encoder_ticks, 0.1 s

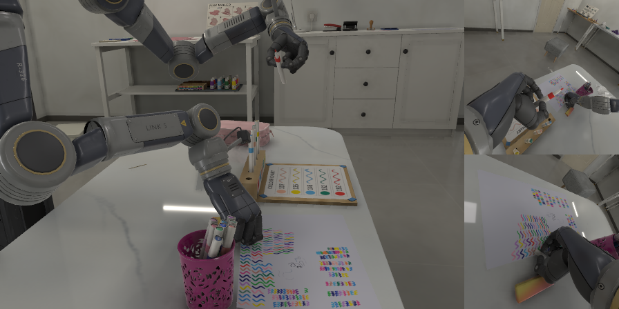R joints 36 34 -94 86 5 -86 95, 447 -110 -3, -11 8 -99, 79 -59 -13, 0, tips 18 35 106, 19 57 107, 7 44 69, -10 40 61, -21 40 55. L joints 51 54 -49 77 93 -88 11, 510 187 288, -38 -70 -60, -91 38 14, 1, tips 17 -34 106, 19 -55 108, 7 -45 62, -10 -43 56, -22 -41 51. Torso joints 378. Base. Camera 550 -766 404, -16 93 -33, 99 15 -3
2454,2437,980,3025,2103,1071,3125,0,18,35,106,19,57,107,7,44,69,-10,40,61,-21,40,55,2634,2658,1489,2924,3102,1044,2170,1,17,-34,106,19,-55,108,7,-45,62,-10,-43,56,-22,-41,51,378,0,0,2048

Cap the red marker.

2453,2436,979,3022,2105,1072,3125,1,19,42,103,20,50,104,7,44,66,-10,40,58,-21,40,53,2633,2659,1489,2924,3102,1044,2170,0,18,-39,104,20,-49,104,7,-45,62,-10,-43,56,-21,-41,52,378,0,0,2048
